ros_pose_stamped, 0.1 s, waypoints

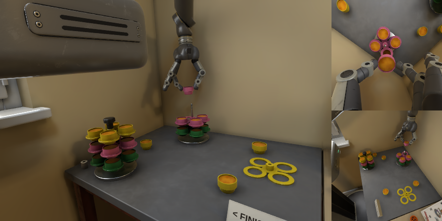R 687 180 237, -8 -5 -100, -58 81 0, 42, tips 0 -34 176, 30 101 174, 0 31 178, -30 103 173. Camera -59 -277 324, 76 61 -22, 61 -79 -8
pose: {position: {x: 0.6867, y: 0.1801, z: 0.2370}, orientation: {x: 0.306, y: -0.951, z: 0.014, w: 0.046}}
gripper: {position: 0.0422}
thumb: {thumb_x: 0.0000, thumb_y: -0.0342, thumb_z: 0.1757}
index: {index_x: 0.0303, index_y: 0.1005, index_z: 0.1743}
middle: {middle_x: 0.0000, middle_y: 0.0312, middle_z: 0.1776}
ring: {ring_x: -0.0303, ring_y: 0.1033, ring_z: 0.1732}

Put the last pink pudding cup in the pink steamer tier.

pose: {position: {x: 0.6919, y: 0.1853, z: 0.1675}, orientation: {x: 0.333, y: -0.942, z: 0.015, w: 0.041}}
gripper: {position: 0.0280}
thumb: {thumb_x: 0.0000, thumb_y: -0.0247, thumb_z: 0.1726}
index: {index_x: 0.0303, index_y: 0.1003, index_z: 0.1745}
middle: {middle_x: 0.0000, middle_y: 0.0163, middle_z: 0.1736}
ring: {ring_x: -0.0303, ring_y: 0.1083, ring_z: 0.1698}
